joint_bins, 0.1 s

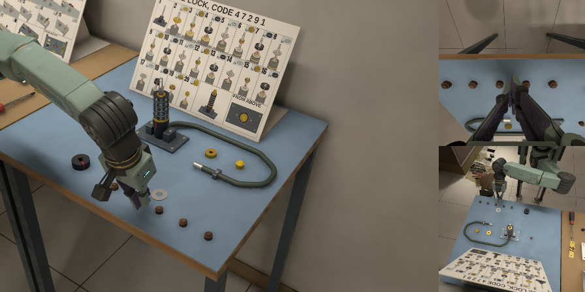R joints -29 107 76 129 85 93 79, 574 -221 38, 31 0 -95, 0 100 0, 0. Torso joints 576. Base. Camera 80 -643 679, 70 37 -61, 52 -85 8

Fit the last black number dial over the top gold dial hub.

128 127 130 118 129 127 138 0 128 128 128 128
